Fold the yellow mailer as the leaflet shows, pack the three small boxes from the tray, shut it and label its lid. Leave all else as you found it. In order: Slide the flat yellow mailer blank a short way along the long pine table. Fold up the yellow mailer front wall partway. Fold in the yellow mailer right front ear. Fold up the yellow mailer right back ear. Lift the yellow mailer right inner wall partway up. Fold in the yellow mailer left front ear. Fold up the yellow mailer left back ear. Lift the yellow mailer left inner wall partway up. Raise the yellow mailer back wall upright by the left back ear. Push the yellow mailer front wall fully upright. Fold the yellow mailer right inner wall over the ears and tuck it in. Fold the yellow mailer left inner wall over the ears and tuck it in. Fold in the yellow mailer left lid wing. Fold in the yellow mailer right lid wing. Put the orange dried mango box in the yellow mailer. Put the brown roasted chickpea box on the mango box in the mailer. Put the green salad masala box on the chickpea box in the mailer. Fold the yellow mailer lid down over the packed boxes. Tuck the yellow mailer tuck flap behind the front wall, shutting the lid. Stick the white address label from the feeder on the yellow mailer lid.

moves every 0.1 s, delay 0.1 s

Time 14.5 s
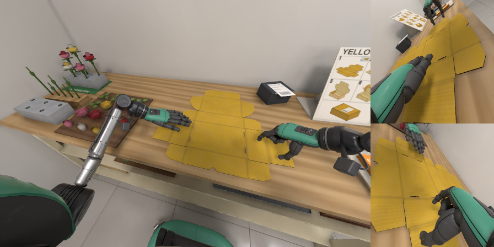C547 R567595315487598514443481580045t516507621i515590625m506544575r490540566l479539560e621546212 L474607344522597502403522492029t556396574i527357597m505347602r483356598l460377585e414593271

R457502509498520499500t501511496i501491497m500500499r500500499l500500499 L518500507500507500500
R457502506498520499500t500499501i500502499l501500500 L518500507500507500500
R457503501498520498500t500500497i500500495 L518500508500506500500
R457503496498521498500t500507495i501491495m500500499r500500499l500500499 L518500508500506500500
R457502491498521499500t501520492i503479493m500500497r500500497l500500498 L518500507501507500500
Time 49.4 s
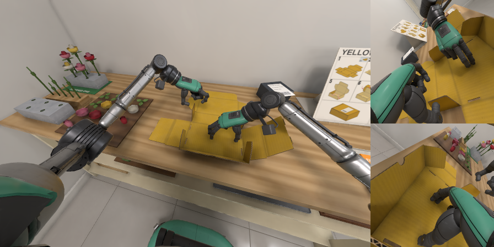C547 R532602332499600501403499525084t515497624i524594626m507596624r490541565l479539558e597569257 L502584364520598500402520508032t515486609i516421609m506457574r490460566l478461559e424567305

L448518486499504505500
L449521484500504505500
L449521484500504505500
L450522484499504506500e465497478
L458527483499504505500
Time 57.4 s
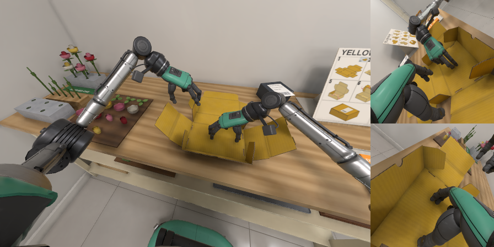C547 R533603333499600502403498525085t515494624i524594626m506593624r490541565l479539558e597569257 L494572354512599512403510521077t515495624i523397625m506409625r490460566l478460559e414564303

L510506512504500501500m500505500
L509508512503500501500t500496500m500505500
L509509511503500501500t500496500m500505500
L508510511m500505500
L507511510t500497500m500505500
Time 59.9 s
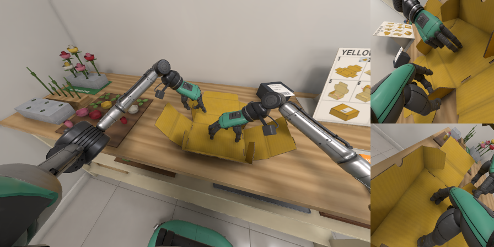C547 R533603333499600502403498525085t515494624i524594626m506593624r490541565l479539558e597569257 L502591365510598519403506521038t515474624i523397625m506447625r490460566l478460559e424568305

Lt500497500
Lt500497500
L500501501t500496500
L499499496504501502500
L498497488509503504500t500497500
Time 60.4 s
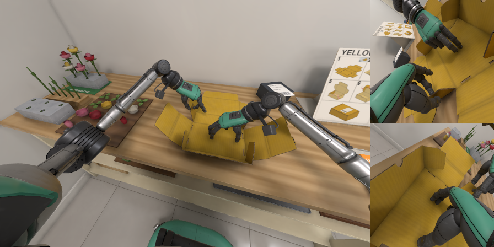C547 R533603333499600502403498525085t515494624i524594626m507593624r490541565l479539558e597569257 L502591365510598519403506522032t515470624i523397625m507449625r490460566l478460559e424568304

L497497482512503502500t500497500
L496498481512501499500t500497500
L495501481511500498500t500496500
L496503481511500498500e474505483
L496506482511500497500t500497500
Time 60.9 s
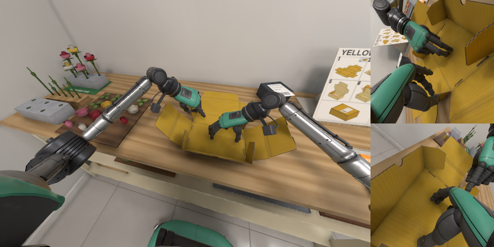C547 R533603333499600502403498525085t515494624i524594626m507593624r490541565l479539558e597569257 L500590356509592539403500524027t515465625i523397625m507449625r490460566l478460559e414571299

L496508482511501497500t499496500
L496511483510501497500
L496512484511500497500t500496500
L496514486511500497500t500496500
L497516487511500497500t500496500
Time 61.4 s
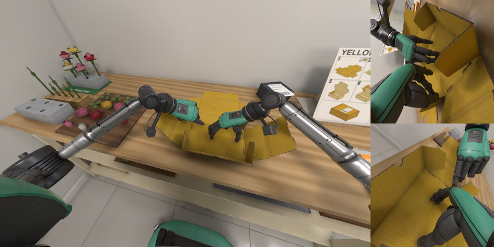C547 R533603333499600502403498525085t515494624i524594626m507593624r490541565l479539558e597569257 L498593347514581557403500525023t515461625i523397625m507449625r490460566l478460559e401573288

L498515491509500498500t500495498i500503501m499503499r500500499
L499514494506500498500t500498500i501500500m500501500r500499500
L499509498i500504500r500499500
Lt500499500i500502500r500500501
hold
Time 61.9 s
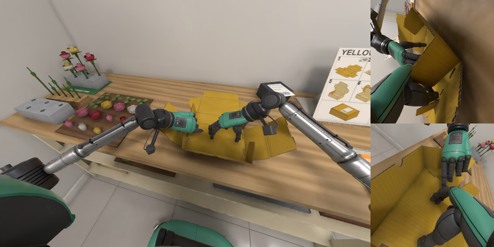C547 R533603333499600502403498525085t515494624i524594626m506593624r490541565l479539558e597569257 L497599343517573566403500524019t515459625i524401626m507449626r490459566l478460559e395575280

Lt500498499
hold
Lt500499499i501494498m499501499r500500499
Lt501492497i500496499m499505497r500500498l501500499
Lt500493498i500496499m499504498r500500497l501500498
Lt501487495i500501500m499507496r500500497l501500497
Lt500496498i500497499m500503498r500500497
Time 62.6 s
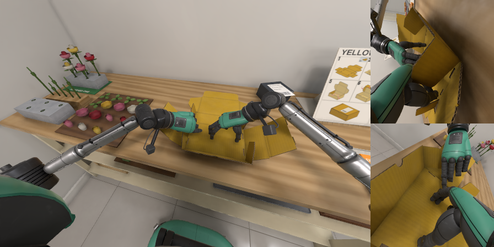C547 R533603333499600502403498525085t515494624i524594626m506593624r490541565l479539558e597569257 L497599343517574565403500525015t516456624i523402627m506449625r490460564l479460558e395574280

Lt499499500i500495499m500502499r500500497l500500498
Lt499502500r500500497l500500498
Lr500499498l500499498
hold
hold
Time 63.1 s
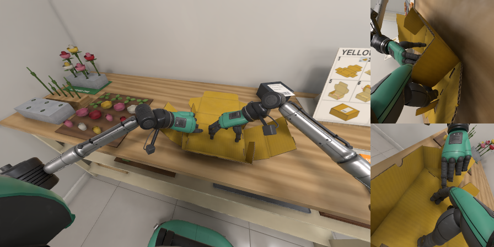C547 R533603333499600502403498525085t515494624i524594626m506593624r490541565l479539558e597569257 L497599343517574565403500525016t517455623i523398626m506450625r490459560l479460554e395574280

hold
hold
hold
hold
Ll500500501
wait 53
L501488504495500500500
L502475506489500500500t498504501i501508502m500496500r500500501l501501501
L502468509486499500500t498514502i501519503m501487501r500500502l501501503
L502471511485499500500t498520502i500529500m500481501l500502503
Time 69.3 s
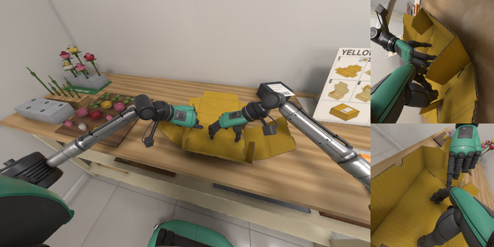C547 R533603333499600502403498525085t515494624i524594626m506593624r490541565l479539558e597569257 L498592344517580558403503524016t517457623i524402627m506449625r490459561l479460556e396573283

L502477515486500500500t499517501i500522499m500484500r500500502l500501503
L503484520486500500500t500510500i500513498r500500502
L504491525485500500500i500505499
L504495529485500500500r500500502
L504498531486501499500i500501499l500500501
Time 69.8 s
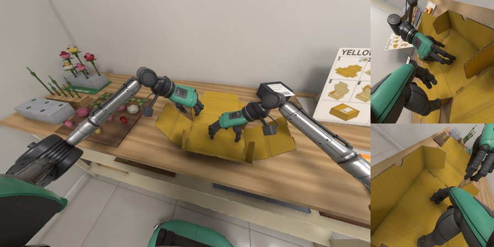C547 R533603333499600502403498525085t515494624i524594626m506593624r490541565l479539558e597569257 L499583352517592536403509523031t515476625i524429626m506431625r490459564l479461559e406570295

L504499531487501499500r500500502
L505504526489500499500
L504510521491500500500
L502515514
L501516509
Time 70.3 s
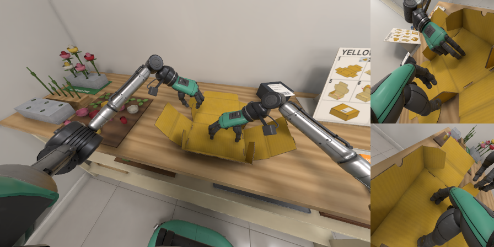C547 R533603332499600502403498525085t515494624i524594626m507594624r490541565l479539558e597569257 L501585364518597517403514522031t515476625i524430625m506430625r490459566l478461560e419567303

L501518506
L501517505
L501511504
L500505502
hold
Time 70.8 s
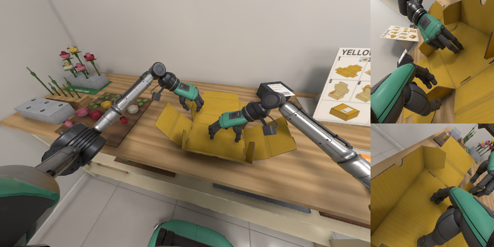C547 R533603332499600502403498525085t515494624i524594626m507593624r490541565l479539558e597569257 L501592365518597517403514521031t515476625i524430625m506430625r490459566l478461560e421569303

hold
Lt500497500i500503500m500502500
Lt500494500i500505500m500504500
Lm500504500
Lt500495500i500505500m500504500
Lt500495500i500505500m500504500
